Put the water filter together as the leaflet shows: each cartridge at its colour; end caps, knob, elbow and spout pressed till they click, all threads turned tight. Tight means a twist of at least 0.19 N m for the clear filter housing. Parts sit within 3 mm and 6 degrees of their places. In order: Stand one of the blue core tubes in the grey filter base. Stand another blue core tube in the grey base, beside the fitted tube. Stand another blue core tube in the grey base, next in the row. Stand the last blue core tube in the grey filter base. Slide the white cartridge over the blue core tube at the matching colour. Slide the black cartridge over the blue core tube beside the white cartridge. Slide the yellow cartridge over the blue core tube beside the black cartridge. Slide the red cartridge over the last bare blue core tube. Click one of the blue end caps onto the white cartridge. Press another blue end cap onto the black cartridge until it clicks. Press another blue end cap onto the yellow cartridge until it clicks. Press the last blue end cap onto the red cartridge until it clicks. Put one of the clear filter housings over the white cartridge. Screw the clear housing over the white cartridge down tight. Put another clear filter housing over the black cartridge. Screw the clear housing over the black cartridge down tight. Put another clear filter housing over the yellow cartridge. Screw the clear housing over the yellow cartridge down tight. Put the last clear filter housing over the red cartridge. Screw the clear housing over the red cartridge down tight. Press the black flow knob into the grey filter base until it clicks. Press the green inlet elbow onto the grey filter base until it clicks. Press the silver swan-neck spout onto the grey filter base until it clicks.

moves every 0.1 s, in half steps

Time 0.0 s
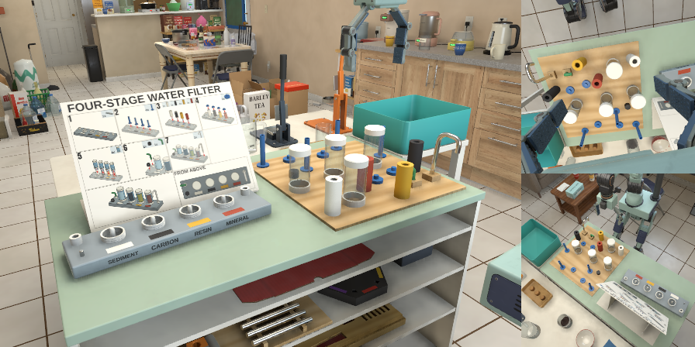C523 R560538475500600500417500445138e613472406

hold
R500506514502502500500
R500516538504504503488
R502530567505506505500
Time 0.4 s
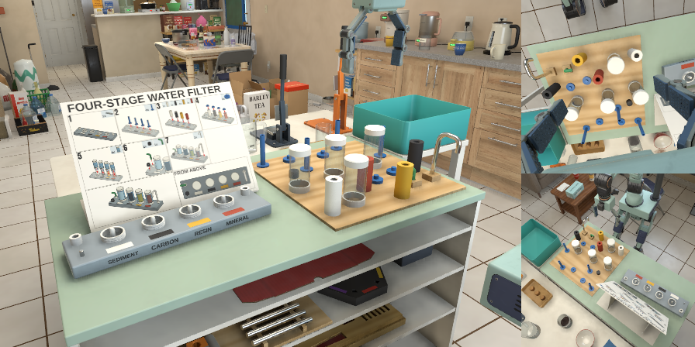C523 R560540479500600501416500446137e611473407

R501538587507508505466
R501542597511510506500
R502546604511512506465
R503544602511512506500
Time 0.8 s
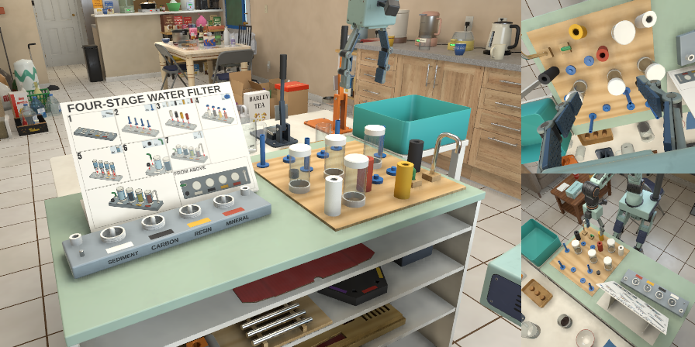C523 R560550502496600508412500453090e605477418

R500546603513510506463
R501546601513510506500
R501544599513510506470
R500544603513510506500
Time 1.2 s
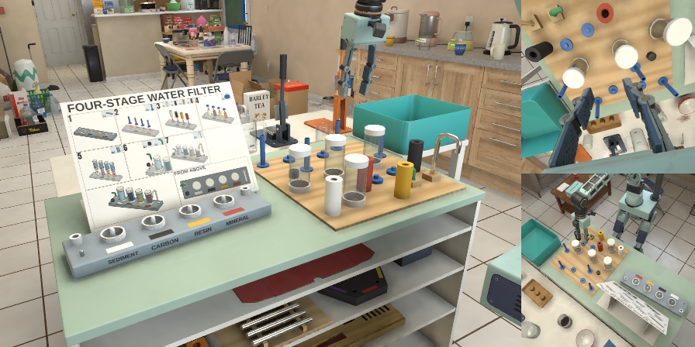C523 R560560524493598517408500460047e600484430

R500546603513510506500
R502548604513512506500
R503548602514512504500
R499546597514510504500
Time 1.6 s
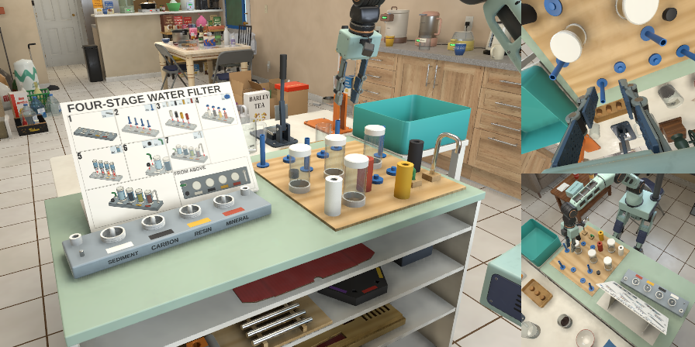C523 R561569544492597524406500467040e596495444

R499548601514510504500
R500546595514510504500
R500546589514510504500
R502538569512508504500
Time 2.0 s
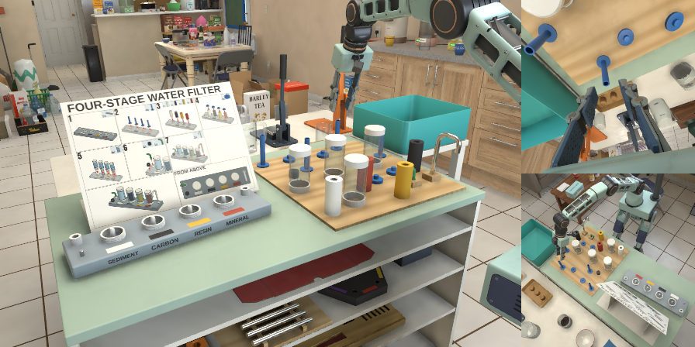C523 R561581566492594534403500475040e594510458

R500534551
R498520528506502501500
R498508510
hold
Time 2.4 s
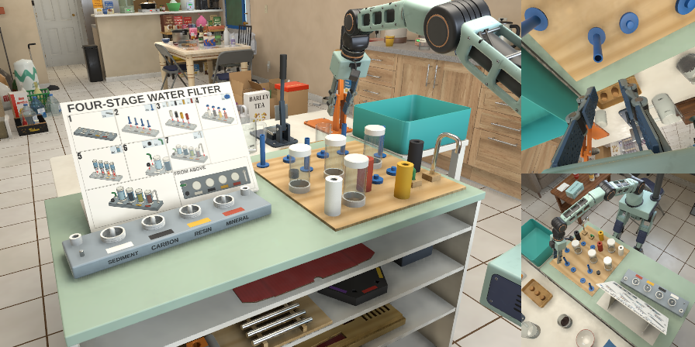C523 R561585571492593536403500476040e593517462

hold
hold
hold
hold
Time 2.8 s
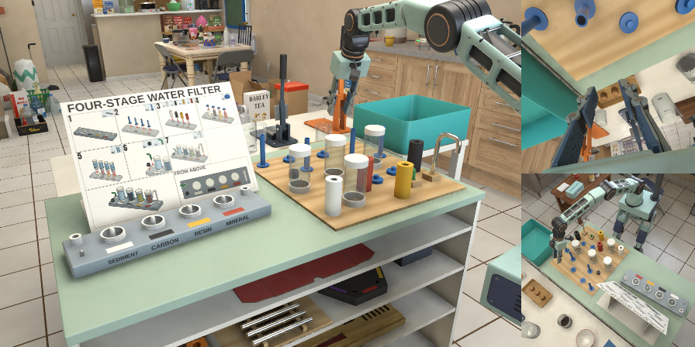C523 R561585572491593537403500476040e593516462

hold
R504486488498500500500
R509474471494500499500
R516476446492500499500
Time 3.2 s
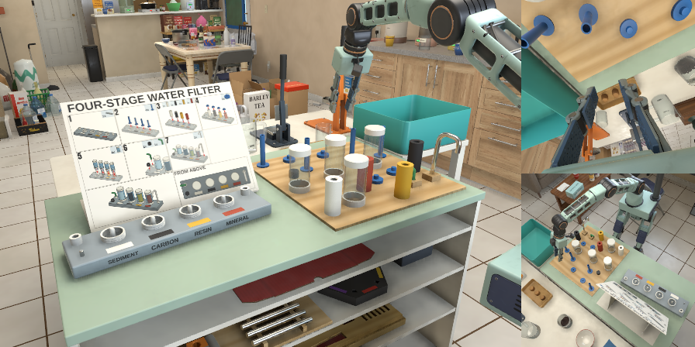C523 R562581567492594534403500476040e594513460

R521492428488500498500
R522504422488500498500
R519516430488500496500
R514524450490500497500
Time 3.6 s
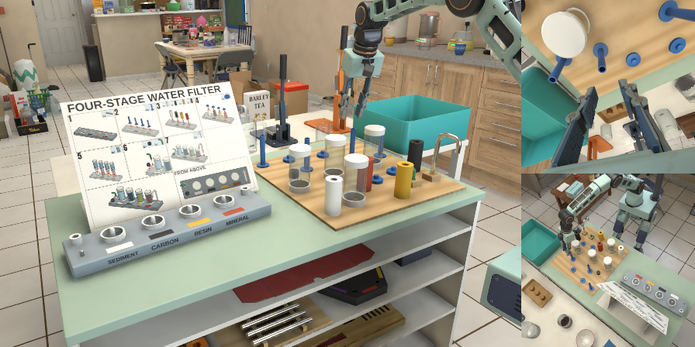C523 R567583551493596527403500476040e596500450

R508522473
R504516486496500499500
hold
hold
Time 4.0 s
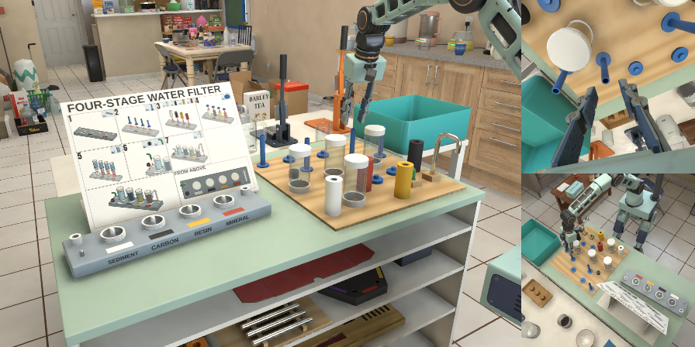C523 R567585549493596525403500476040e596498449

hold
R502518498
R505538497
R504548499498500500500
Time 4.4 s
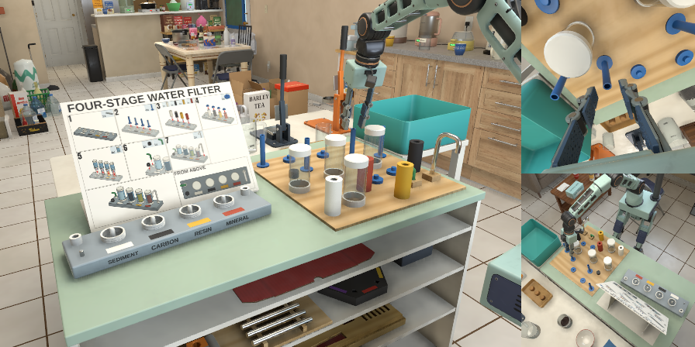C523 R568591548494597525403500476040e596499449

R502546500
R500536500
R498524500
R500512500
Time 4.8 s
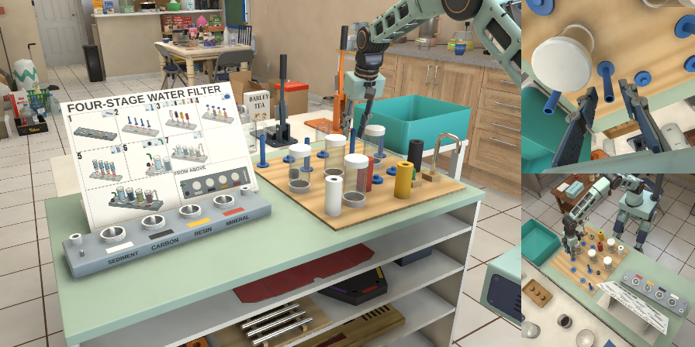C523 R568598549494597524403500476040e595501451

R500504500
hold
R500500500500500500467
hold
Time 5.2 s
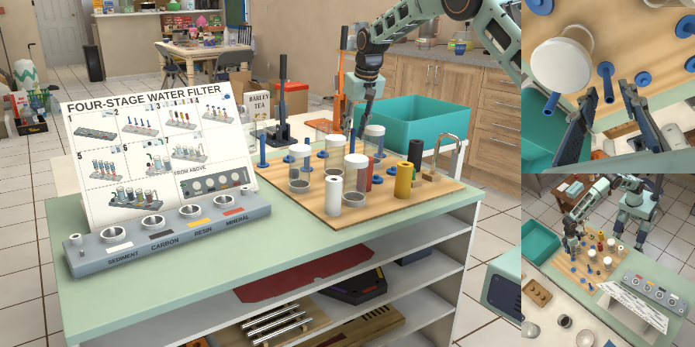C523 R568598549494597524403500476036e595501451

hold
hold
hold
hold
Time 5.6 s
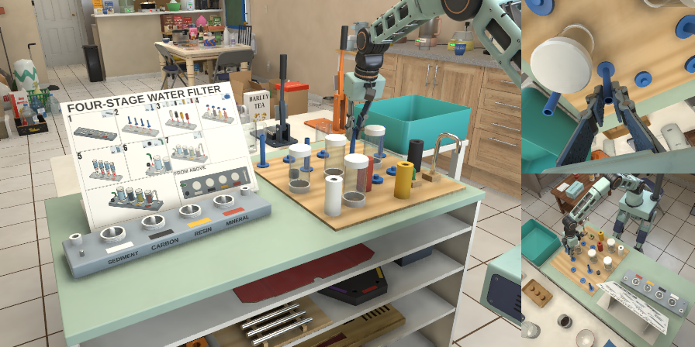C523 R568598549494597524403500476014e595501451

hold
hold
R498478500
R498452500
R500426498
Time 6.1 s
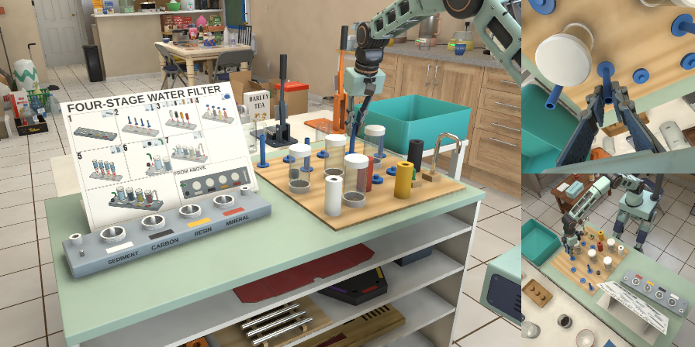C523 R568593549494597525403500477014e595500450

R502414500
R500414500
R500422500
R500440500
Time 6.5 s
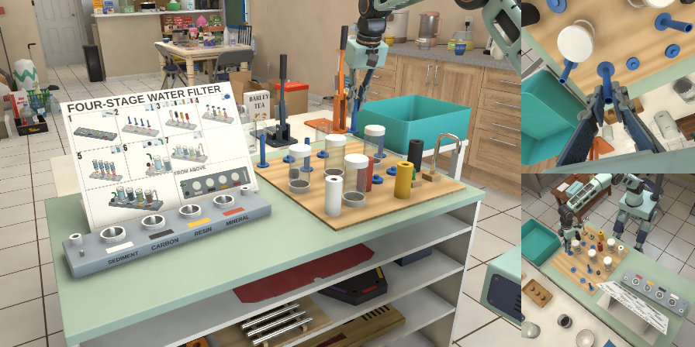C523 R568574548494597525403500476014e597497448

R502458500
R502478500
hold
hold
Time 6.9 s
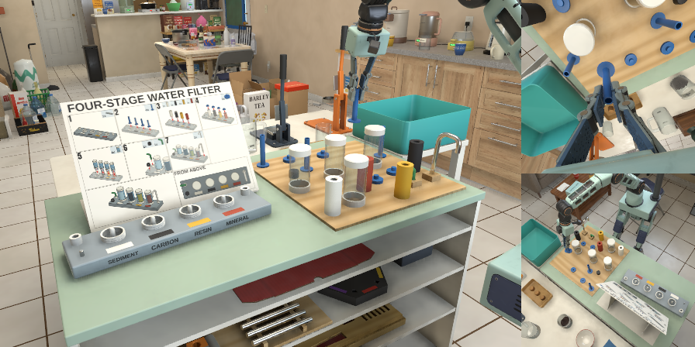C523 R568568548494597524403500477014e598496447

hold
B500501500
B501504499
B502508498
B503512498
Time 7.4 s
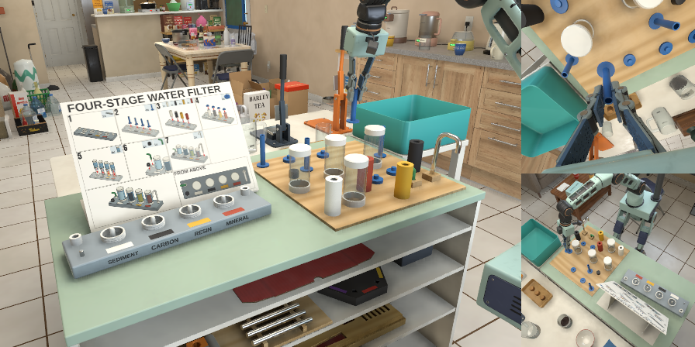C523 R567569548494597524403499477014e596496447

R498500500 B505516497
B506519496
B506523496
B507526495
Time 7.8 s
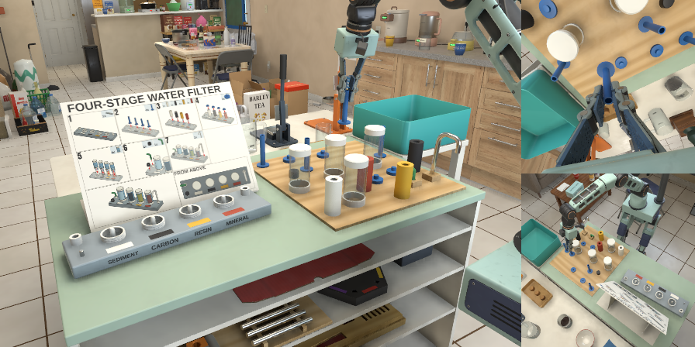C523 R559569546494597524402499478014e589496445

B508528494
B509531494
B509533494
B510535493
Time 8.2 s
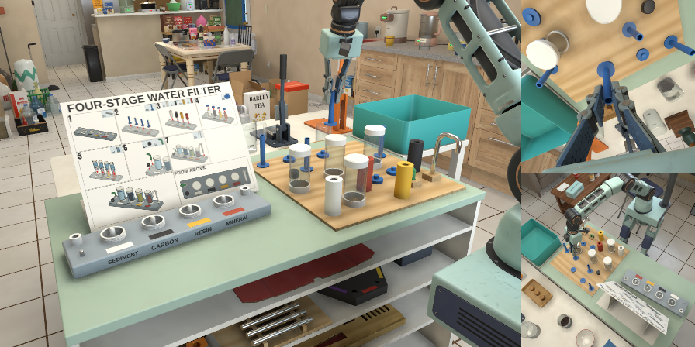C523 R548569543495597525402500480014e577496441

B510536493
B510538493
B511538493
B511537493
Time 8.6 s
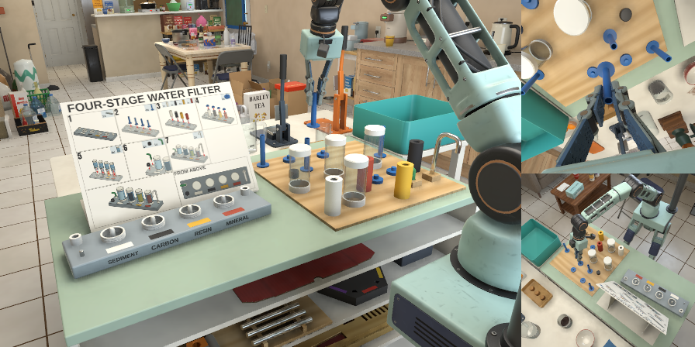C523 R537568539495597525402500482014e562496437

B510537492
B510536492
B510535493
B509533494
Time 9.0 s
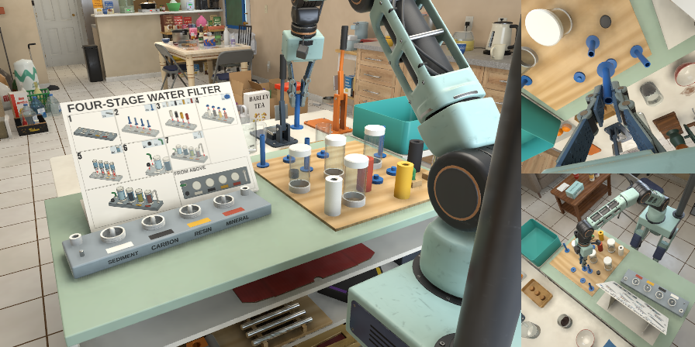C523 R523569536496597525401500484014e547496434

B508531494
B508528495
B507526495
B506522496
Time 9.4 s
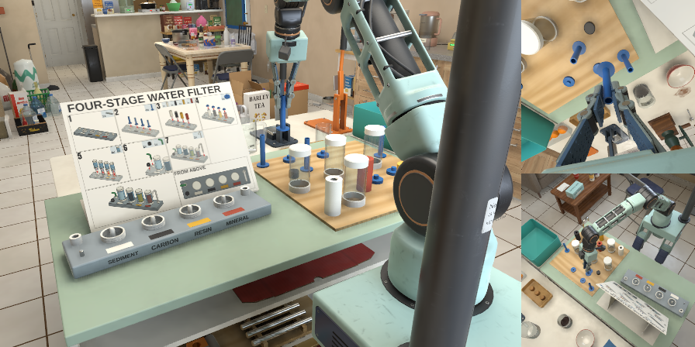C523 R514569534496597525401500486014e535496431

B505519496
B505515497
B504511498
B502507499
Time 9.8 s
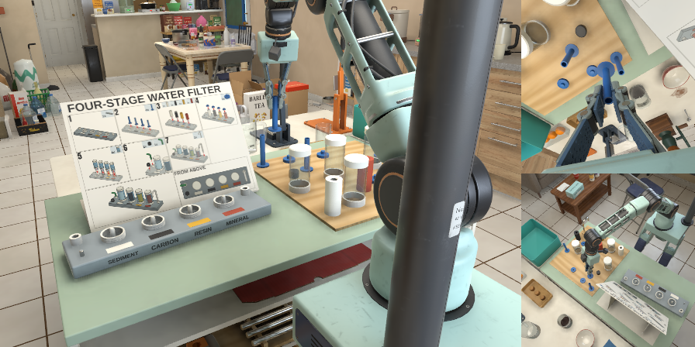C523 R509569533496597525401500487014e529496430

hold
hold
hold
hold
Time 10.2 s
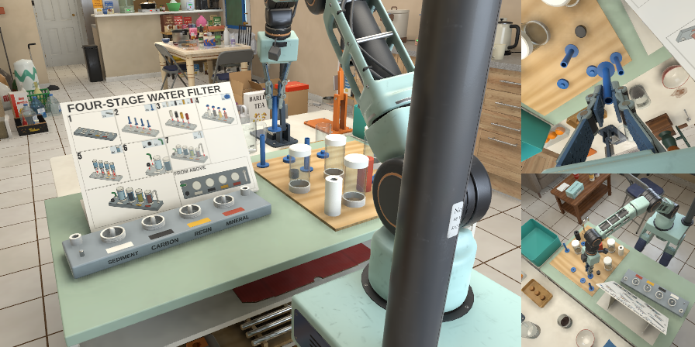C523 R509569533496597525401500487014e528496429

hold
R495488481500496500500
R487476455500494500500
R477474426500488500500
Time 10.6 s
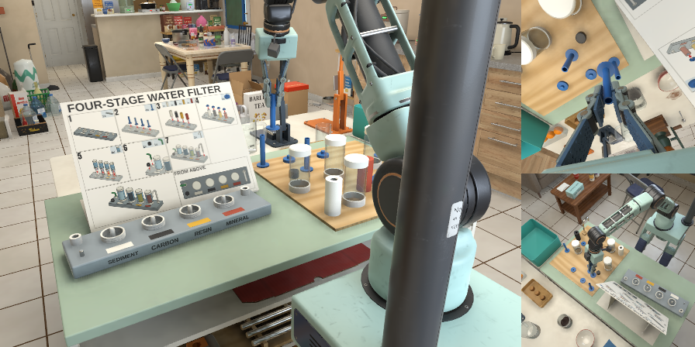C523 R507565527495597525401499483014e529492425

R472486407500484500500
R467496396498484500500
R464498393498484500500
R461502399498482498500
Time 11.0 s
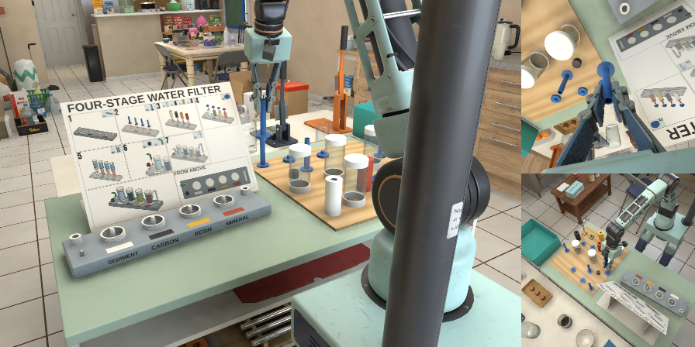C523 R500564504492596525404500471014e532480407

R457504400498482500500
R453506400498482500500
R450508403496482499500
R443510408496482499500
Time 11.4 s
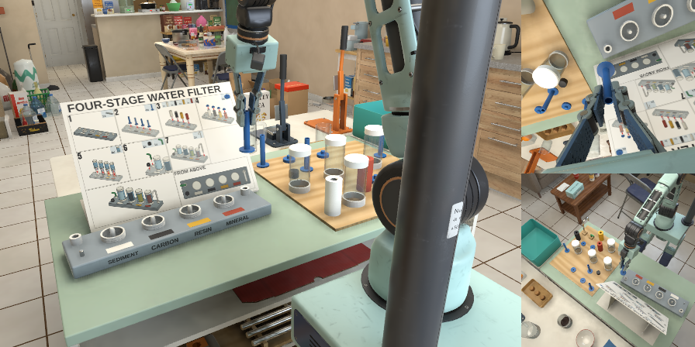C523 R489566482489597523409500458014e536474393

R437512411498482500500
R434512417500482500500
R427514420498482500500
R422514425498482500500
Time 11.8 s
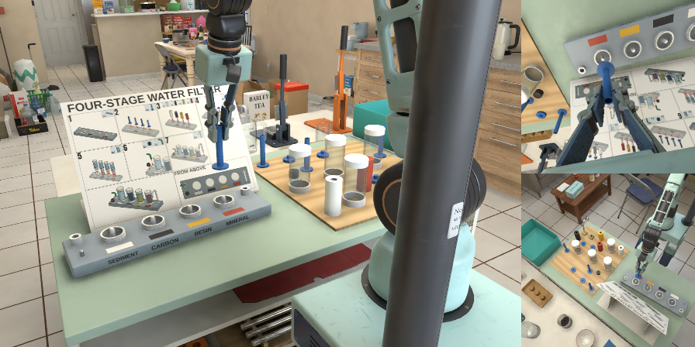C523 R474569464486597521416500446014e537472386

R416516430498482500500
R413518434500482502500
R412518442500482502500
R409518446498482500500
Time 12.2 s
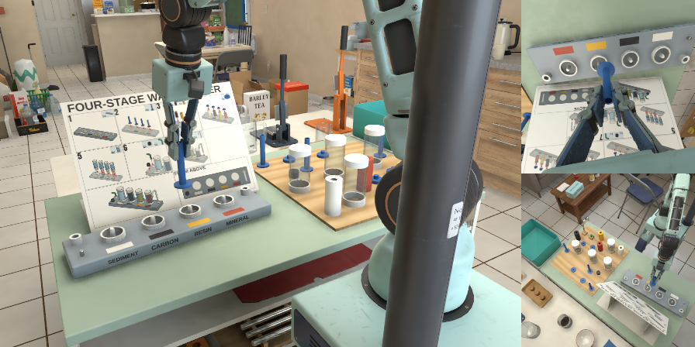C523 R455573450484597519424500435014e532473386

R405520449500484500500
R404522451500484502500
R406522455500482502500
R409526460500484502500
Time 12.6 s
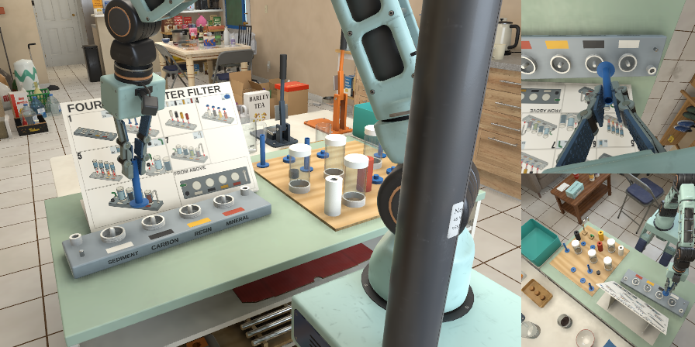C523 R434577440482597517433500426014e520478389

R420528465500486502500
R439528472500490502500
R464524484500494502500
R483514493
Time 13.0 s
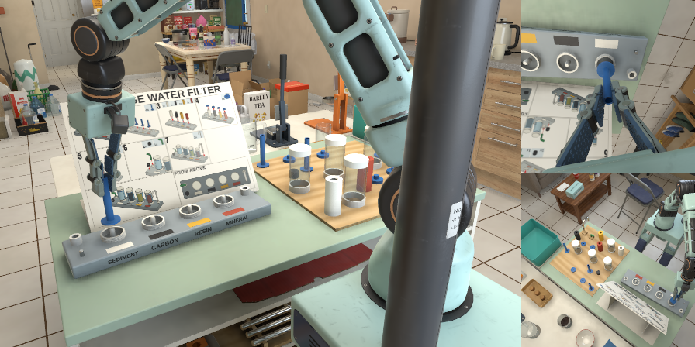C523 R422583435481597515438500422014e511482392

hold
R500500500
hold
R500502500
R502512500502500498500
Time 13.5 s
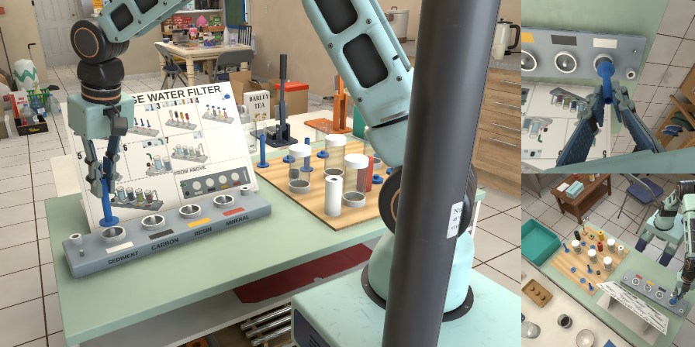C523 R422584435480597515438499421014e510483392

R504522503
R502524502
R500520502502500500500
R500520500
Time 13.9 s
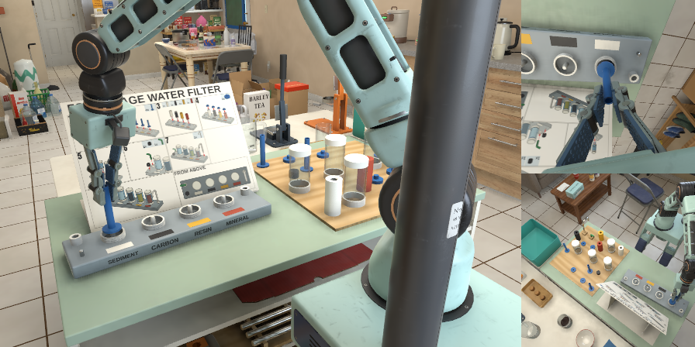C523 R422588435481597516438501421014e509483392

R500520500
R500520500
R500516500
R500508500
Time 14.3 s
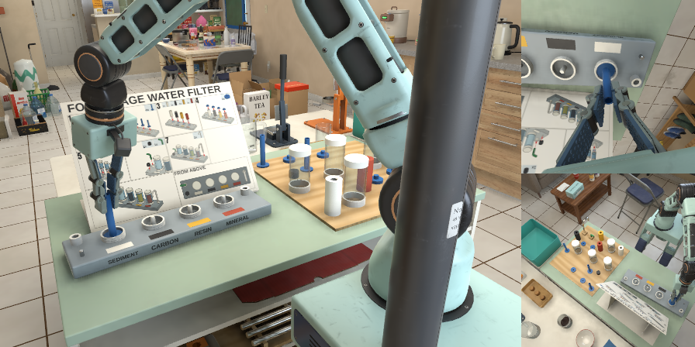C523 R422592435481597517438501421014e507484393

hold
hold
R500502500500500500520
hold
hold
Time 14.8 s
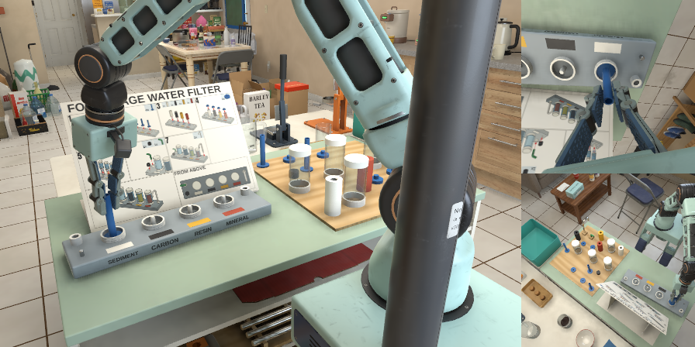C523 R422593435481597517438501421023e507484393

hold
hold
hold
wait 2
R500474500
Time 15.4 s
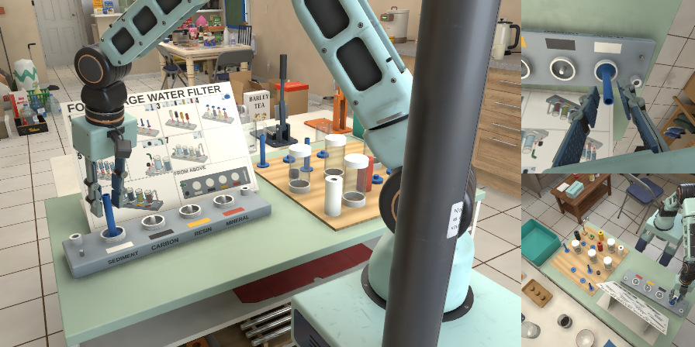C523 R422592435481597517438501421034e507484393

R506448503
R530432515500502500500
R558432529500506500500
R576436542500508500500
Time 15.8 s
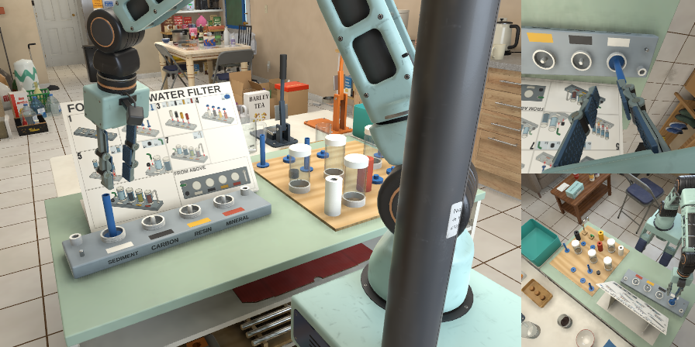C523 R431578440481597518436501423034e516480390

R584444545498510500500
R583450549498510500500
R583454549500510498503
R585454554500510498503
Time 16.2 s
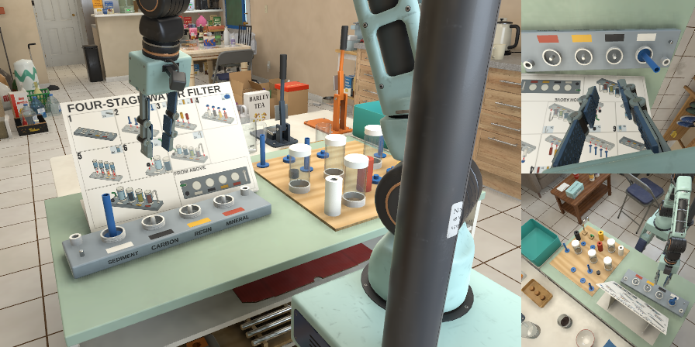C523 R449567450482597519430501428037e528475387

R584456557500510498500
R580460561500512500500
R577460564500512500500
R574462568500510498500
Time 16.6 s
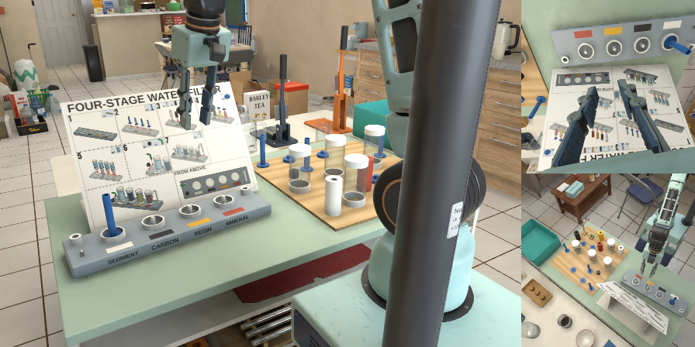C523 R467557464483597520425500434037e536473386

R572464574500512498503
R566468581500512500500
R562470584500510500500
R557474588500512498500
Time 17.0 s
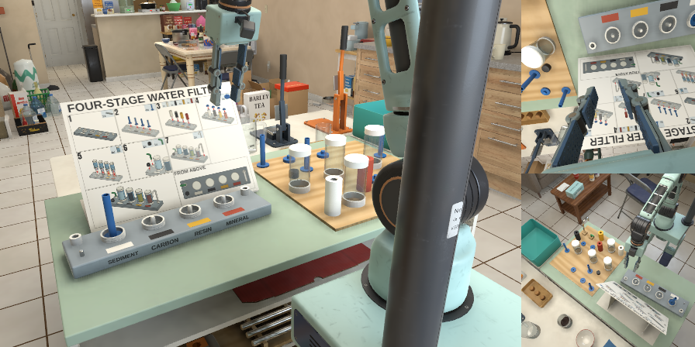C523 R482550482485597521419500441040e537474391

R553480591500512498500
R546486598500512500500
R541490601502512500500
R538498605502512500500
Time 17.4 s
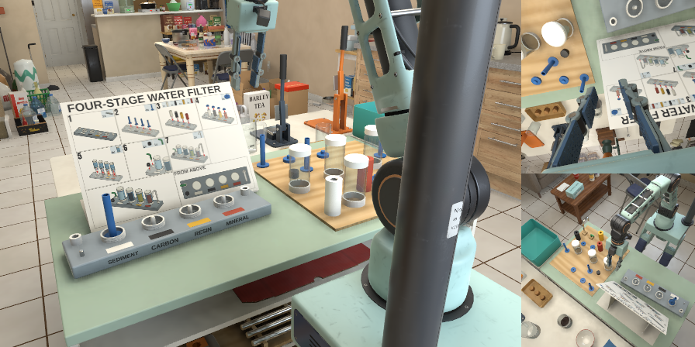C523 R491547503487597522414500448040e533479404

R533508602502512500500
R528522606502512500500
R523534601502510500500
R521550590502508500500
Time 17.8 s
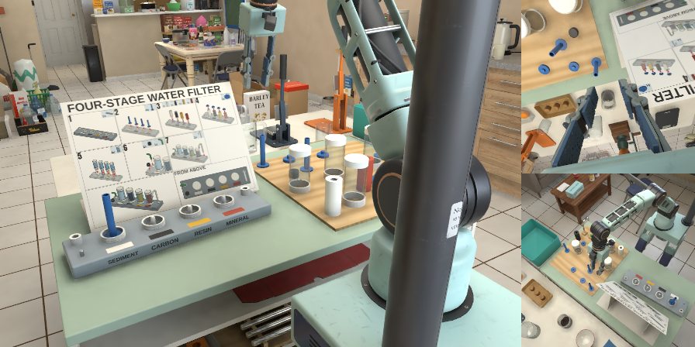C523 R498553526489597522411500455040e529491424

R518566582502508500500
R512584565502508500500
R507594548504506501500
R504596529
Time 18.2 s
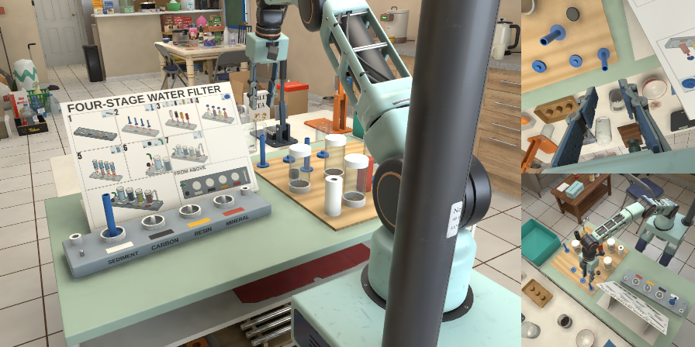C523 R500572539490597523409500460040e528504437

R500588512
R500572502e490506502
R498548500
R498524498
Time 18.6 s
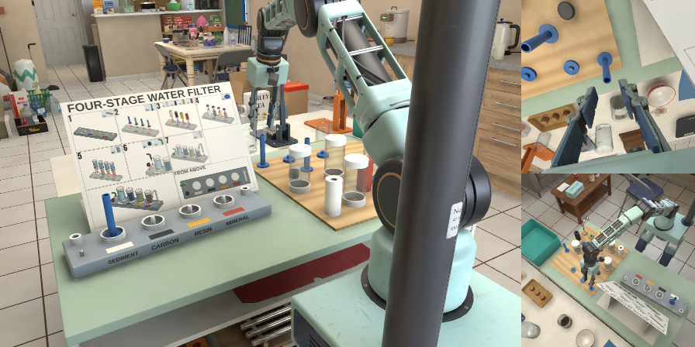C523 R500585540490597524409500460040e527506438

hold
hold
hold
R500518500498502500500
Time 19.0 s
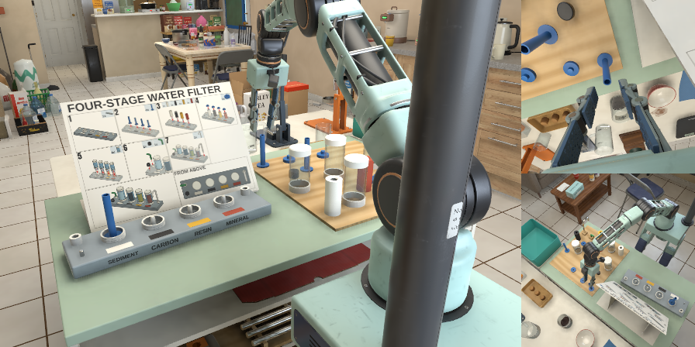C523 R500586539490597524408500460040e526506438

R500538500
R498546500
R498542500500500502500
R500532498
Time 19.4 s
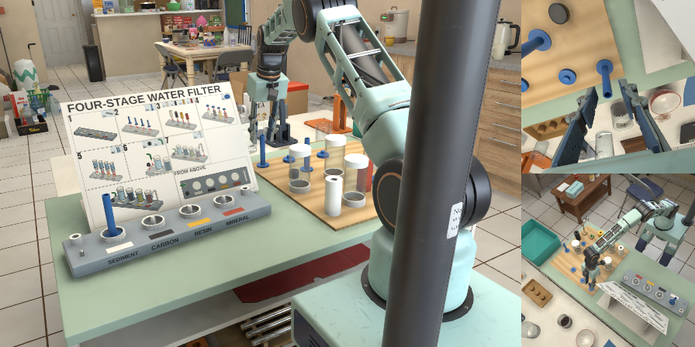C523 R500596539489597523408499460040e526508439

R502524500
hold
R500504500
hold
R500500500500500500467
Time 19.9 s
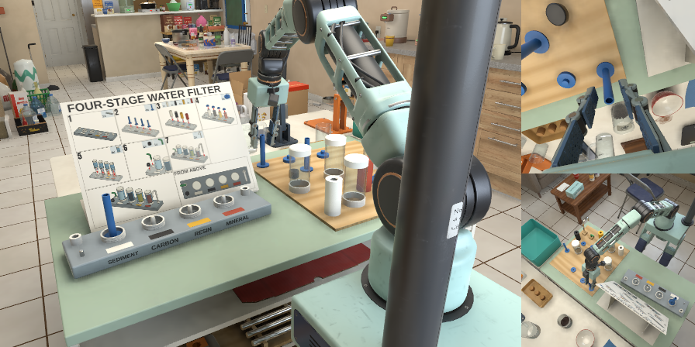C523 R500598539489597523408499460040e526509440

hold
hold
hold
hold
